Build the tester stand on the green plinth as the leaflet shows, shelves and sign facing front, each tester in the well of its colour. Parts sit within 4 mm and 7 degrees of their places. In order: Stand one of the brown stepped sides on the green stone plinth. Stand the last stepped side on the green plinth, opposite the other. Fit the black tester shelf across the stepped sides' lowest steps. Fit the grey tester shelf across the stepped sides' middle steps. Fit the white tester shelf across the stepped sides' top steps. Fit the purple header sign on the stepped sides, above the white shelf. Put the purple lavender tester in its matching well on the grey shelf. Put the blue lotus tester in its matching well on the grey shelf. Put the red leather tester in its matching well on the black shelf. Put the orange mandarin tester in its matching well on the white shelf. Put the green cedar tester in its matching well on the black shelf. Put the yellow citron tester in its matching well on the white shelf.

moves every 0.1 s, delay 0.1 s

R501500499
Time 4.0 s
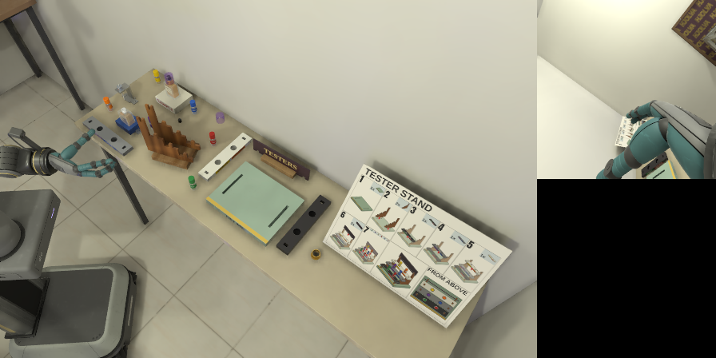C556 R405680392581485557558511419081t513490603i518589604m503590605e275682383

R501497499
R501490499e500491500
R501481500e500482501
R501473500e500475501
R501469499e500473501
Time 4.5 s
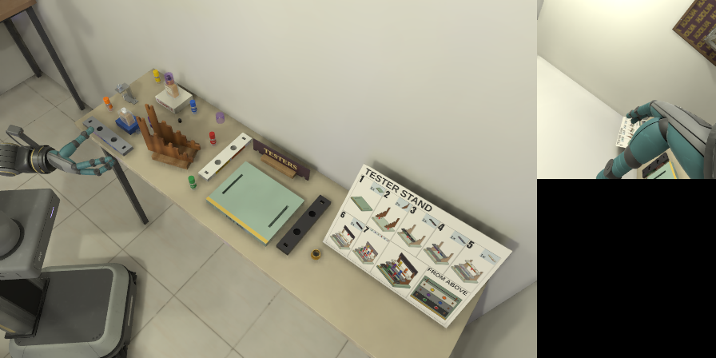C556 R405675392581485557558510419081t513490603i518589604m503590605e274678383

R501470499e500473500
R501475499e500473499
Re500478499
hold
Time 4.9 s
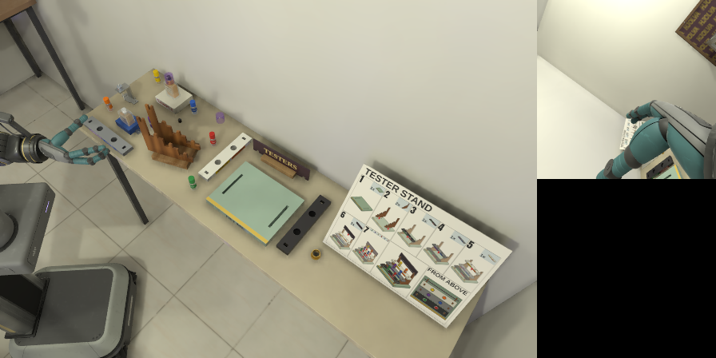C556 R405667392581485557558510419081t513490603i518589604m503590605e275669383

hold
R501499500
hold
hold
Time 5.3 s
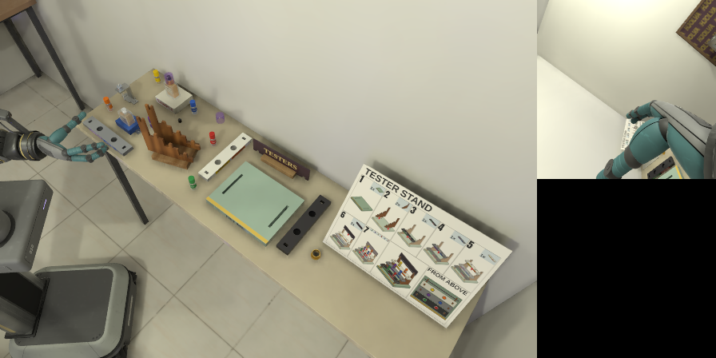C556 R405666392581485557558510419081t513490603i518589604m503590605e275668383

hold
B501499501
B504495507
B509488516
B514480525
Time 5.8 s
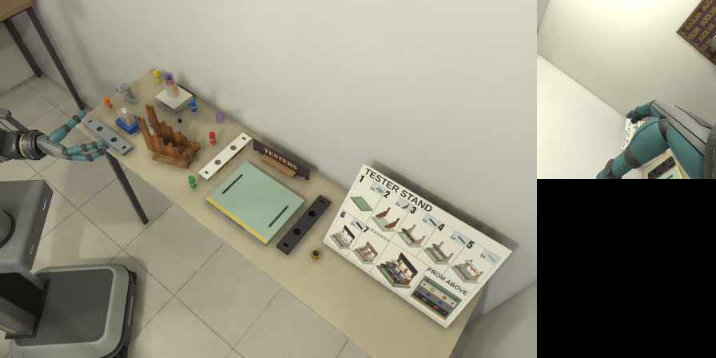C556 R406666393580485558559510420081t513490603i518589604m503590605e277668381

B520473534
B525466543
B529461550
B533457556
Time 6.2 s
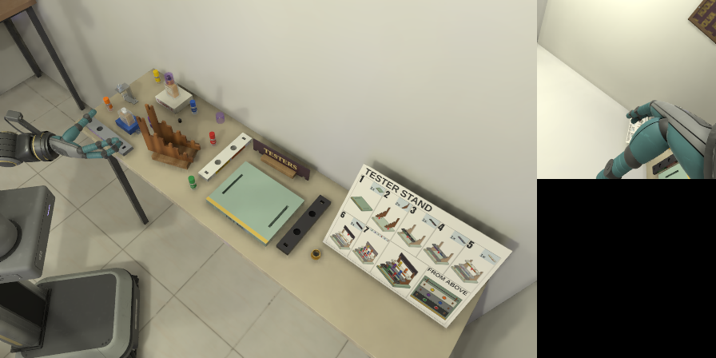C556 R415666395573485566568510427081t513490603i518589604m503590605e288668368

B537453562
B540450567
B541447570
B543446572
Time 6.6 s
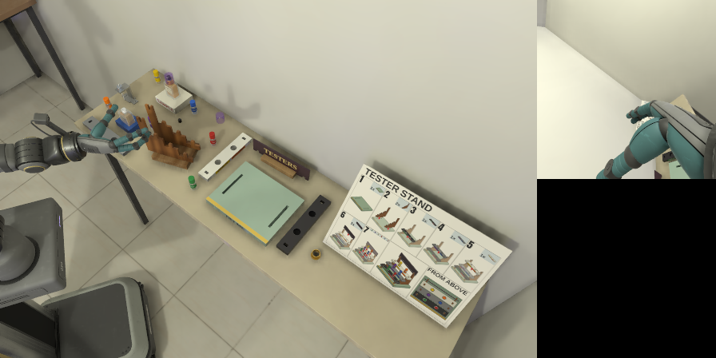C556 R428666402559485579581510442081t513490603i518589604m503590605e310668350

B543445572
B543446571
B542447570
B540450567
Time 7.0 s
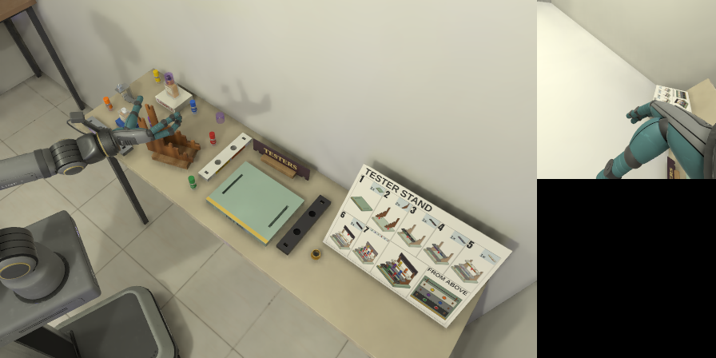C556 R442666412541485590591510460081t513490603i518589604m503590605e337668336

B537453562
B533457556
R500500501 B529461550
B525467543
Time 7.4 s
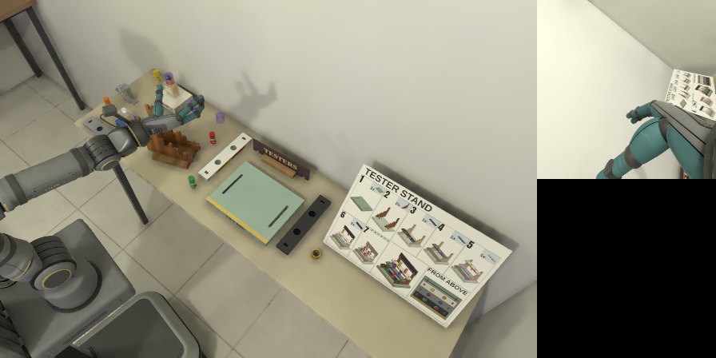C556 R452666423524485596597511478081t513490603i518589604m503590605e361668329

B520474535
B514480526
B509487516
B504494507
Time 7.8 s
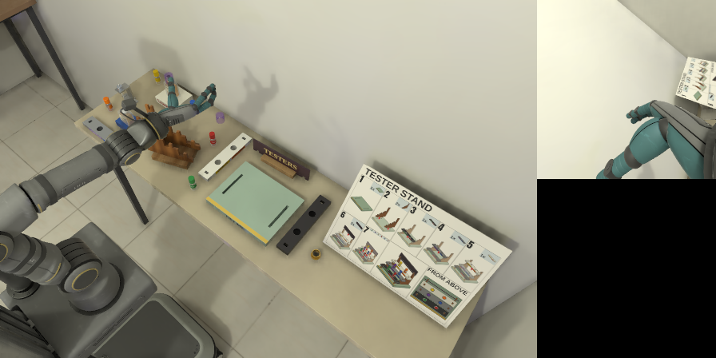C556 R456666429514485598599511487081t513490603i518589604m503590605e373668328

hold
hold
hold
hold
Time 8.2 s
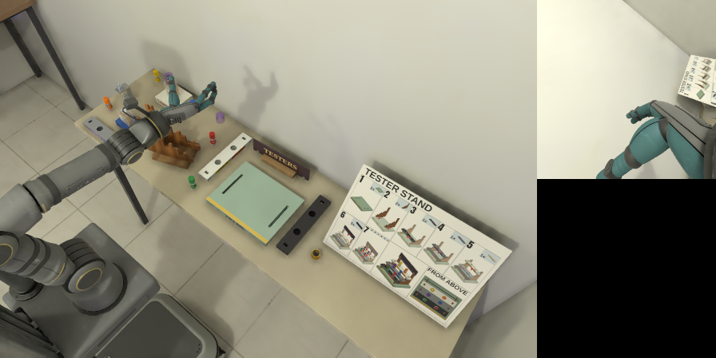C556 R455666430514485598599510488081t513490603i518589604m503590605e373668328

R499506504499499499500t500502501i500498501m500498500
R496513508498497498500t500507501i500493501m500492500
R492522514495494497500t500511501i500489501m500488500
R489530518493492495500t500512500i500488500m500488500
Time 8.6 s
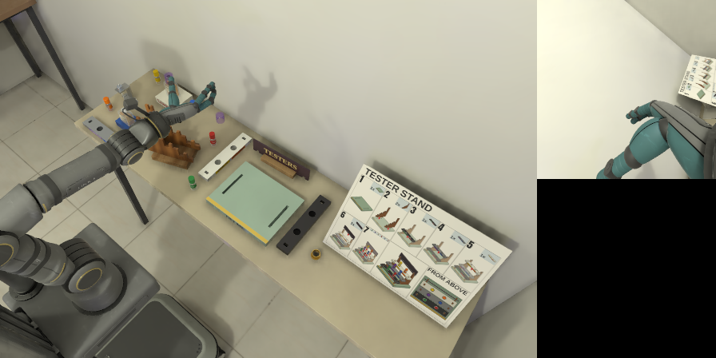C556 R454668431512486598599509489078t513494604i518584605m503585605e375667327

R485538524491489493500t500512500i500489500m500488500
R482544528489487491500t500512500i500489500m500488500
R480548531487485489500t500513500i500488500m500488500
R479549532485483488500t500502500i500499500m500498500
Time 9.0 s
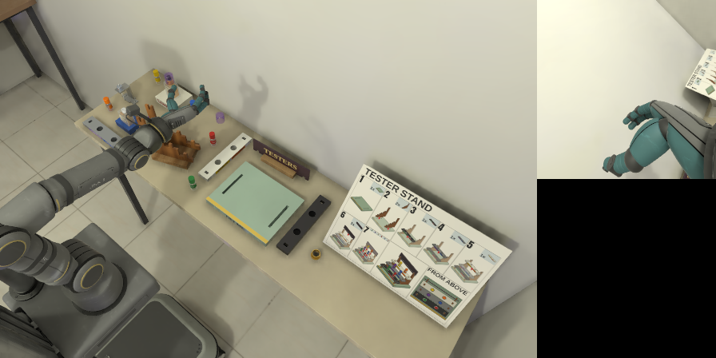C556 R449681439498496600600500502050t513508605i518570606m503570605e382666330

R479548533484482488500t501512498i500494499m500497499
R479547533484482488500t500501500i500498500m500498500
R479546534483481488500t500504500i500495500m500495500
R480545534483481488500i500497500m500496500
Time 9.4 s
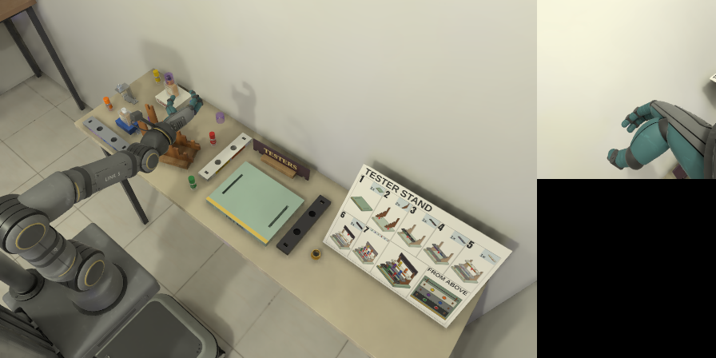C556 R441698450479516597597488523037t513516604i518564605m503566605e388665340

R480545534482480488500t500512498i500492499m500497499
R480545533483479488500t502526493i499483496m500492498
R480545533483479489500t500503500i500498500m500498500
R480545533482478489500t499492502i500505501m500500501
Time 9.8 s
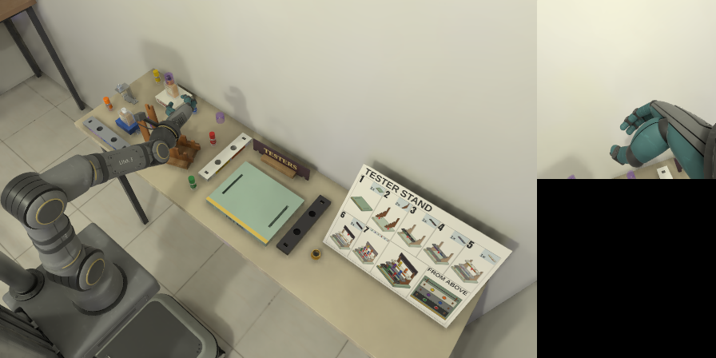C556 R433714461461538584586482548013t514530602i517553603m504560604e392666353

R480545533482478489500
R480545533482478489500
R481546532483478490500m500501500
R481546531483478490500
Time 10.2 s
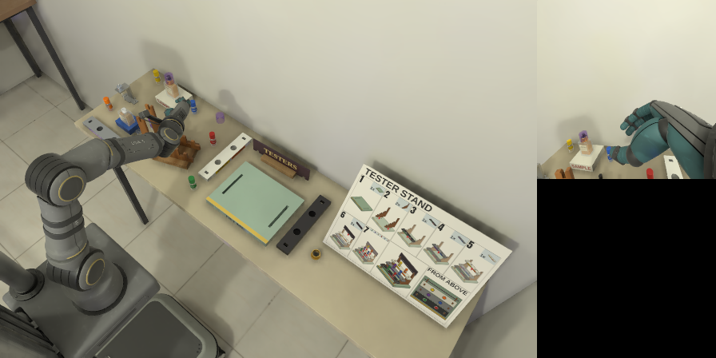C556 R425730472449559562568484571030t512518605i517561605m503561605e397671368

R481547529484478490500
R481546526485478490500
R483542522486481491500
R485537517488484492500
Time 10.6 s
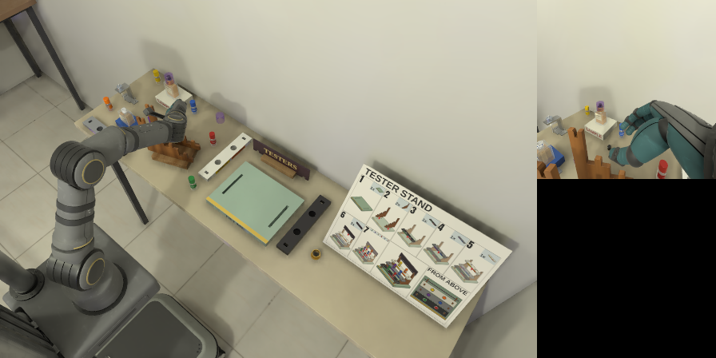C556 R418746481444575535546493589031t512517605i517561605m503562605e400680382

R489529512491488494500
R492521507494491496500
R495513503
R498506501
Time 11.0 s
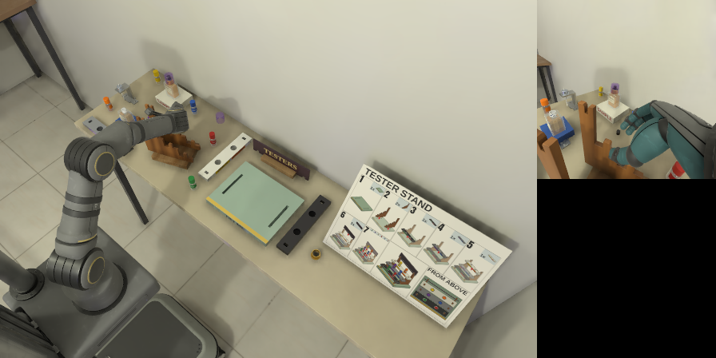C556 R414756484445581519533500595031t512517605i517561605m503562605e400686389

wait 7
R501499499
hold
hold
R498506500t501505500i500495500m500495500
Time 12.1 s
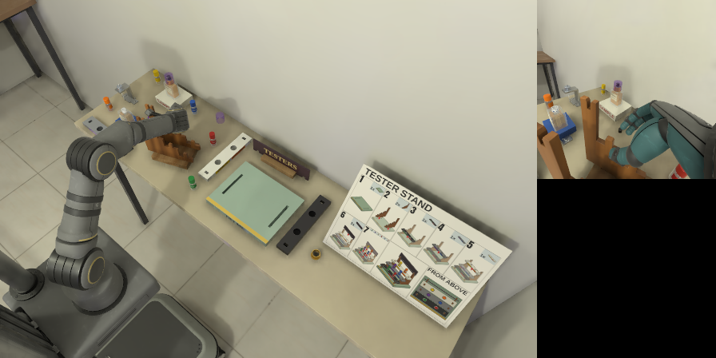C556 R414757485445582518532500595031t512517605i517561605m503562605e400686389

R496514502499500499500
R493523504
R492527505t500506499m500499500
R492527504t500501500m500499500
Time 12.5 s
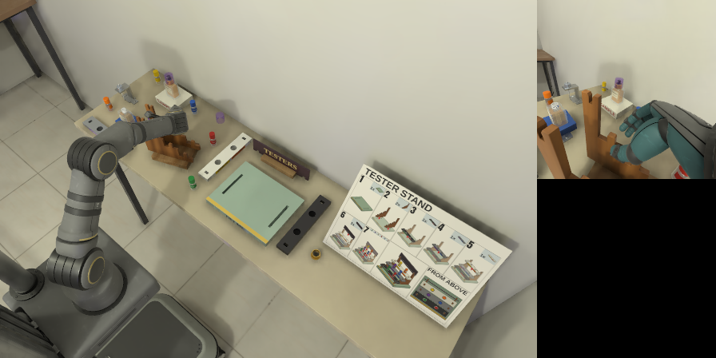C556 R412762486446582518532500595022t513522605i517557605m503557605e400689391

R493524503
R495516502
hold
hold
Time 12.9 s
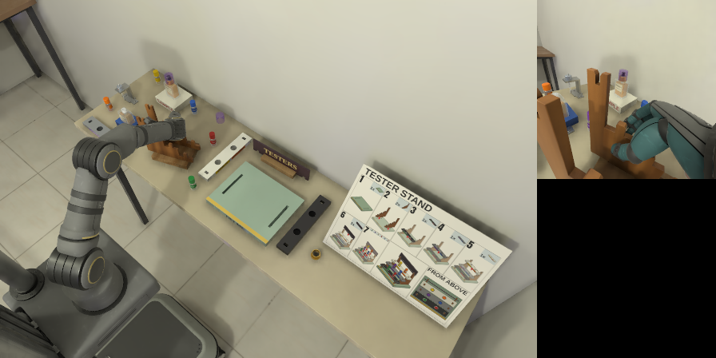C556 R410770487446582518532500595021t513523605i517556605m504556605e400691393

hold
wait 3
Rt501510499i501495500m500494500
Rt502516496i501490497m500491496
Rt502516496m500491496
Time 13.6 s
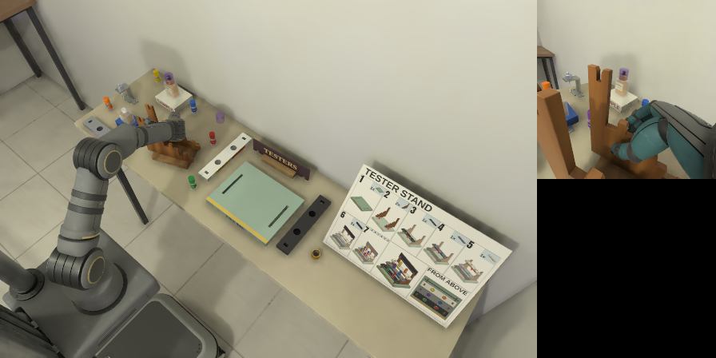C556 R410770487446582518532500595010t513530604i518552605m504552605e400691393

Rt502515495i499491497m500491496
Rt502516493i499491496m500491495
Rt502517492
Rm501492495
Rt502516493
hold
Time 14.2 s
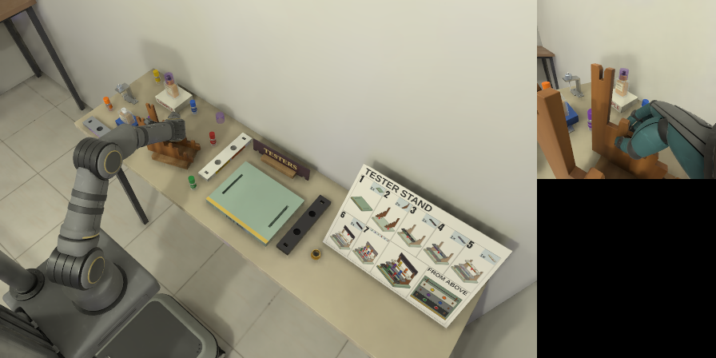C556 R410770487446582518532500595003t514534603i518549603m504549602e400691393

hold
R501494499
R501488499
R501481499
R501476499500501500500
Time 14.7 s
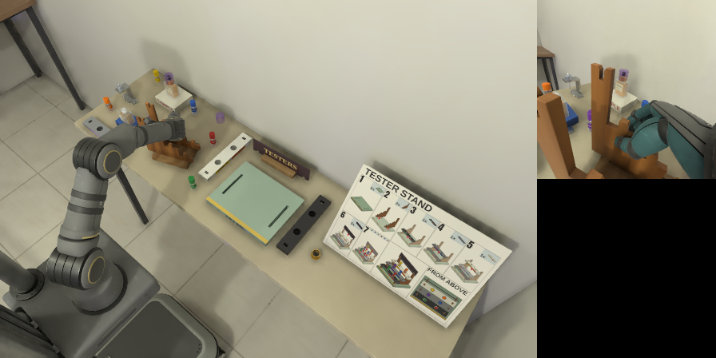C556 R410767487446582518532500595003t514534603i518549603m504549602e400690392

R503471499500504500500
R505468497500508500500
R513467492501515501500
R523468485503521502500
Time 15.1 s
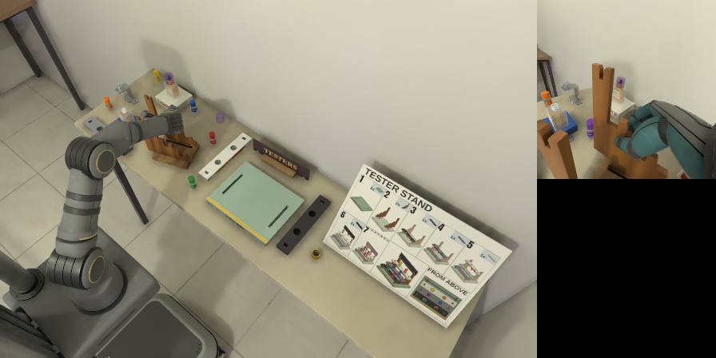C556 R411759486447582521537500593003t515533603i518549603m504548602e397685388

R534474478504528503500
R541480473504532504500
R546487469504535504500
R548491467503535504500
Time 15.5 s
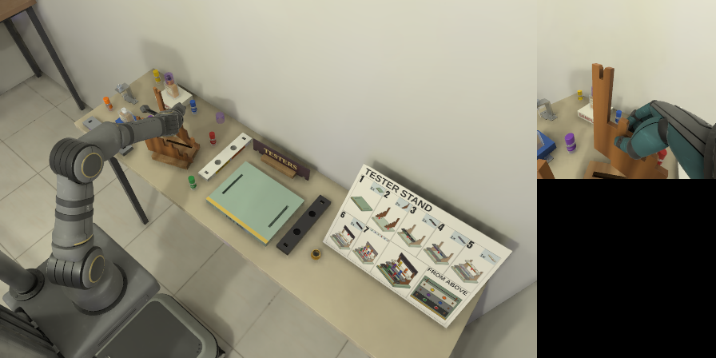C556 R422750480454579541565499576003t515533603i518549603m504548602e395676379

R548495466502536504500
R548498466500536504500
R547500467499536503500
R546501467498536503500
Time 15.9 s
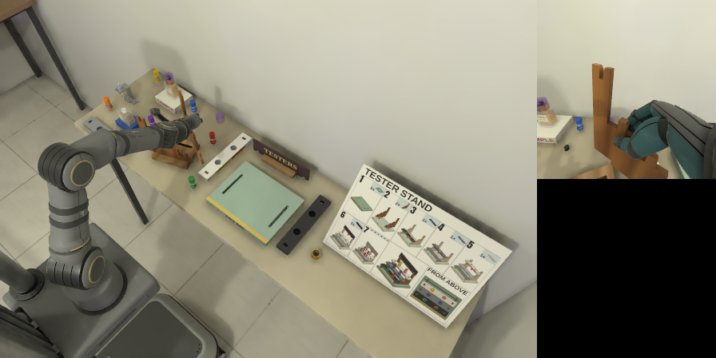C556 R439748470472576558590501543003t515533603i518549603m504548602e395672372

R545502468497537502500
R545503469496537501500
R544504471495537500500
R543505472494537499500
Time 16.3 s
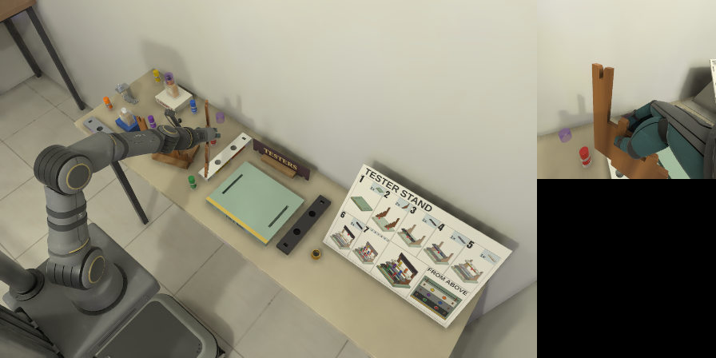C556 R455749459496578563600504502003t515533603i518549603m504548602e395672371

R541507475494537499500
R539510477494536498500
R533516482495532498500
R526520486496527498500
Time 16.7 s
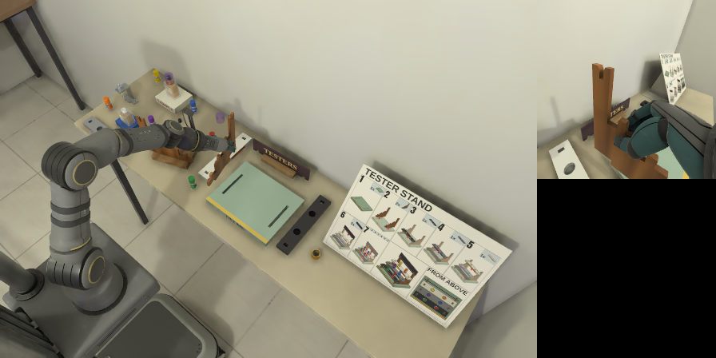C556 R470752450522582553592501460003t515533603i518549603m504548602e397677379

R516521492497520498500
R509520495499513499500
R504514498499507499500
hold
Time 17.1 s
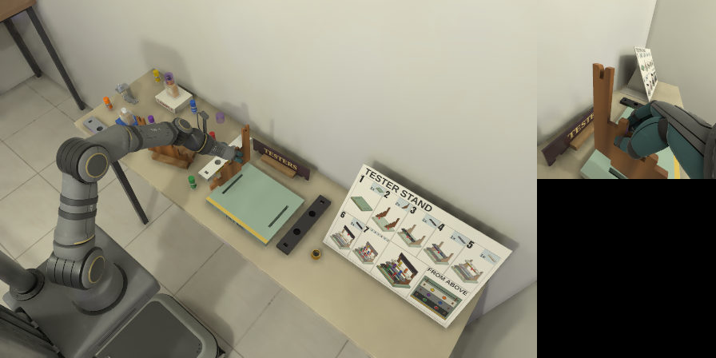C556 R476760447535583544580498440003t515533603i518549603m504548602e398682386

hold
hold
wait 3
R501501500501498500500
R501503500502495500500
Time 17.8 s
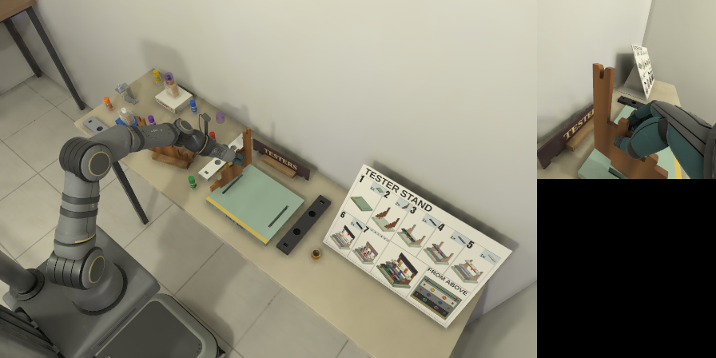C556 R476760447536583543579498439003t515533603i518549603m504548602e398683386

R501505499502492499500
R500506499502491499500
R500508499502493499500
R500509500501495500500
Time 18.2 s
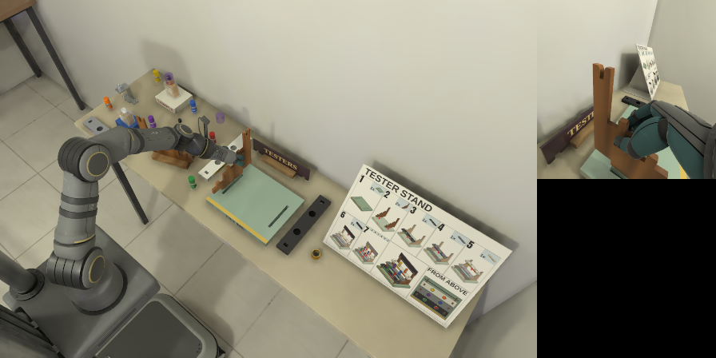C556 R476762447532581548584498446003t515533603i518549603m504548602e397682386

R500508500
R500504500500499500500
hold
hold
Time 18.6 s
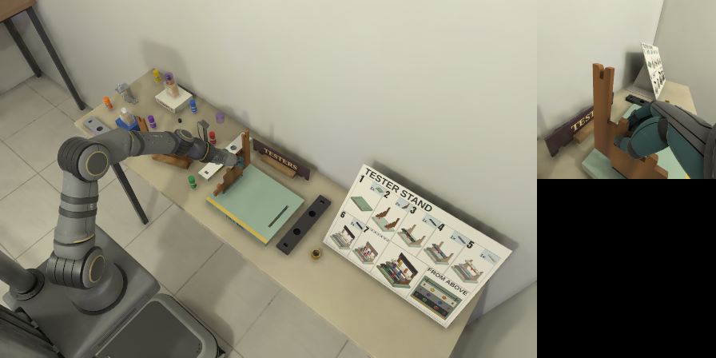C556 R475764448531581550586498449003t515533603i518549603m504548602e397683386

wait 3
R501500499
hold
R501501499
R501503499
R501506499
R500507499
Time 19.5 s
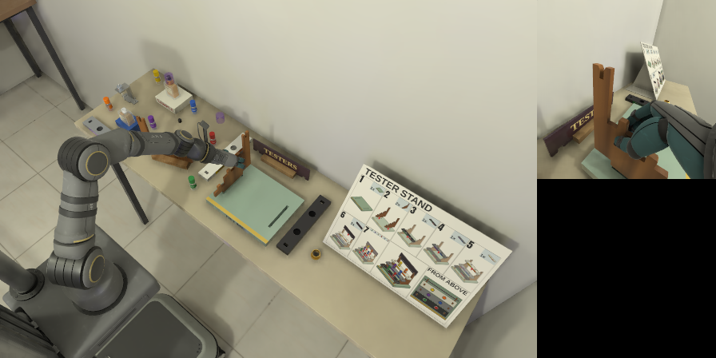C556 R476765447531581550586498449003t515533603i518549603m504548602e397683387

R500507500
R500506500
R501506500
R501507500
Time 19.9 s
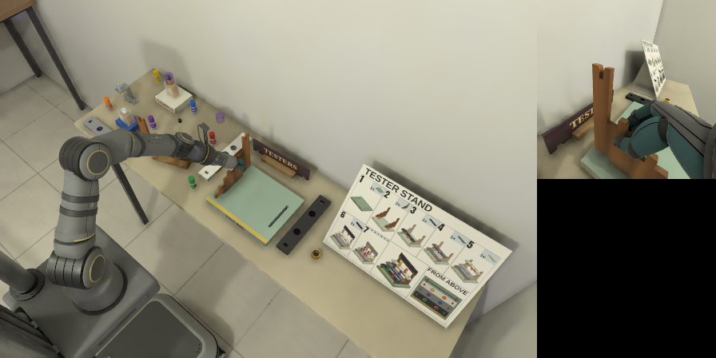C556 R476768447531581550586498449003t515533603i518549603m504548602e397685388

R500507499
R500507499
hold
hold
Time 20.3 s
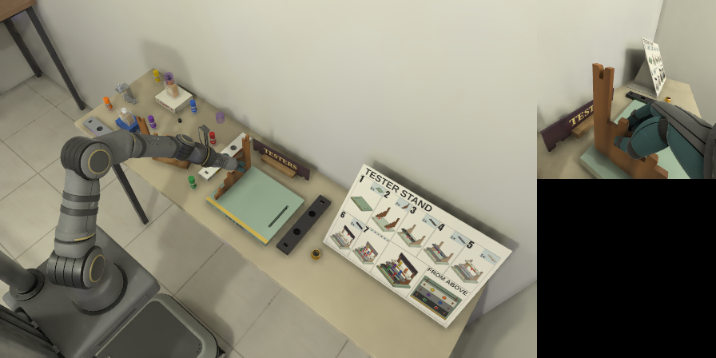C556 R476770447531581550586498449003t515533603i518549603m504548602e397686389

hold
R501501500t501513495i499493497m500494497
Rt500505498i500497499m500498499
Rt500499500i500501500m500501500
Rt500499500i500501500
Rt500498500i500502500m500502500
Rt500498500i500502500m500503500
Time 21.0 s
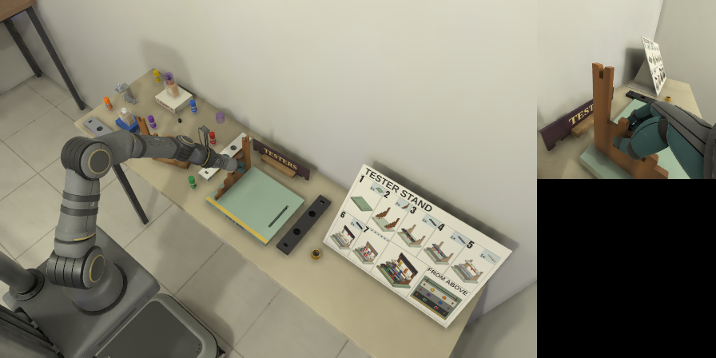C556 R476771447531581550586498449006t515531603i518551603m504549602e397686389

Rt500497500i500503500m500503500
hold
Rt499494501i500503501m500502502
Rt498494501m500503503
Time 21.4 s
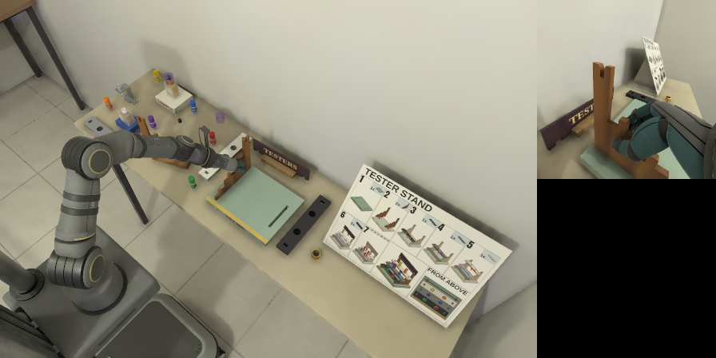C556 R476771447531581550586498449012t515529603i518554603m504552602e397686389

Ri499502502m500504503
Rt499496500
Rt499498500i499501501
hold
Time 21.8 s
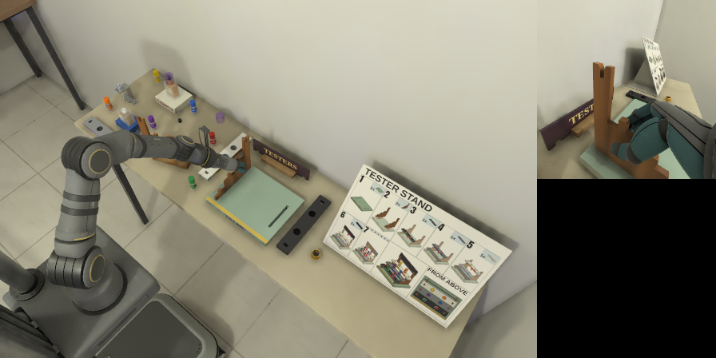C556 R476771447531581550586498449021t513523604i518556605m504556605e397686389

Rm500501500
R500497499t500495500i500505500m500505500
R498491496m500505500
R496484494
R495477491m500502500
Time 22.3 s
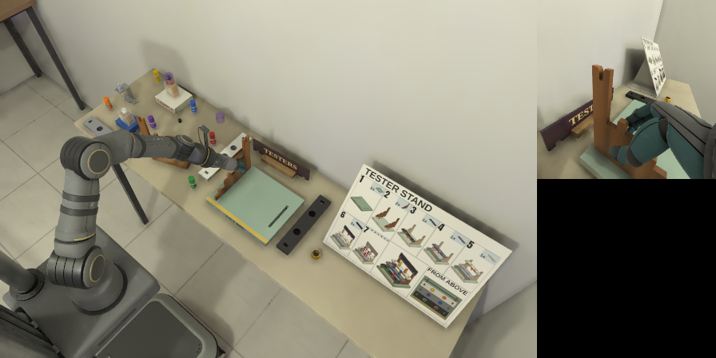C556 R475768446531581550586498449030t513518604i517561606m504561605e396684388

R494471489500499500500
R492465487500497500500
R488461489501492500500
R482459495502485501500
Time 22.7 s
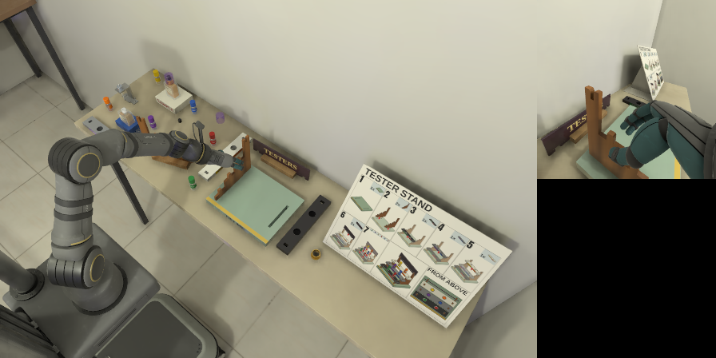C556 R471756443528581552589499454031t513518604i517561606m504561605e394677379

R477461503503477501500
R473467512504471501500
R471475519505467501500
R470483524505465501500
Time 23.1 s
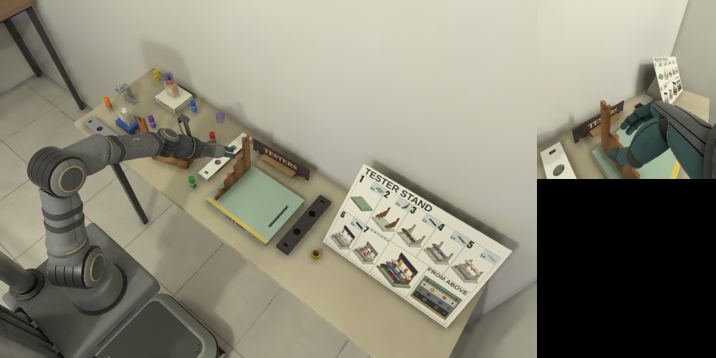C556 R463746446512579561598501480031t513518604i517561606m504561605e393670366

R469489526505464501500
R468493526505464500500
R467496526504463499500e499501503
R465499525503463498500e499503509
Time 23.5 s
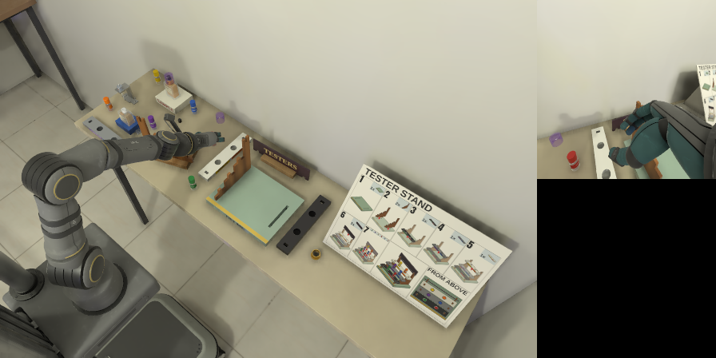C556 R451743455485575564598501522031t513518604i517561606m504561605e393669363

R462502525502463497500
R459504524500464497500
R456506522499464496500
R453510520497465496500
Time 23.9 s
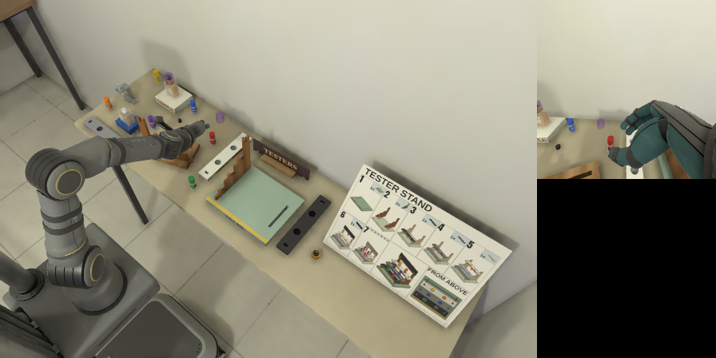C556 R436744463463576553580497560031t513518604i517561606m504561605e393670368

R451514519496466496500
R451518517495468497500
R453522515495471497500
R460524511496476498500
